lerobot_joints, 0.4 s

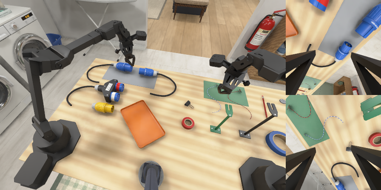R joints 35 -1 99 -7 71 -27, 393 -263 991, 23 1 -97, -88 44 -20, 66. L joints 28 25 65 9 79 -39, 505 198 980, 10 -24 -97, 91 40 0, 66. Camera -87 15 1461, 60 12 -79, 20 -98 0
{"right_j1.pos": 35.4, "right_j2.pos": -1.0, "right_j3.pos": 98.6, "right_j4.pos": -7.4, "right_j5.pos": 71.2, "right_j6.pos": -27.1, "right_grip.pos": 100, "left_j1.pos": 27.8, "left_j2.pos": 24.7, "left_j3.pos": 65.0, "left_j4.pos": 9.3, "left_j5.pos": 78.7, "left_j6.pos": -39.2, "left_grip.pos": 100}

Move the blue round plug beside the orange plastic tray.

{"right_j1.pos": 41.8, "right_j2.pos": 2.6, "right_j3.pos": 96.9, "right_j4.pos": -8.2, "right_j5.pos": 66.5, "right_j6.pos": -35.6, "right_grip.pos": 100, "left_j1.pos": 26.9, "left_j2.pos": 39.6, "left_j3.pos": 49.0, "left_j4.pos": 13.6, "left_j5.pos": 78.4, "left_j6.pos": -55.3, "left_grip.pos": 100}
